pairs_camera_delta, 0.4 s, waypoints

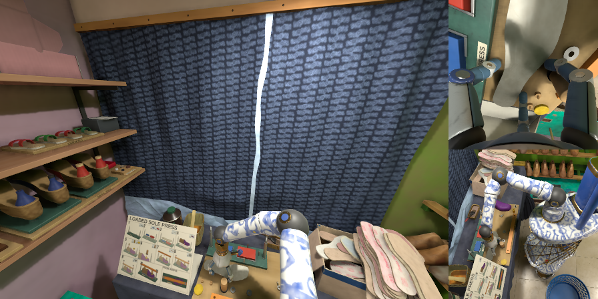R -9 617 761, 1 93 36, -35 34 -87, 81, tips 0 -50 146, 42 24 146, -42 24 146. Base. Head -13 21. Camera 1633, 0 -93 -36

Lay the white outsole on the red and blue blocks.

position x=-1 y=+6 z=+2 rotation rx=-0.1 ry=-0.1 rz=+0.4 grip=+6 thumb thumb_x=+0 thumb_y=+0 thumb_z=+0 index index_x=+2 index_y=+1 index_z=+0 middle middle_x=-2 middle_y=+1 middle_z=+0 | base forward=-1 left=+0 turn_left=+0.0
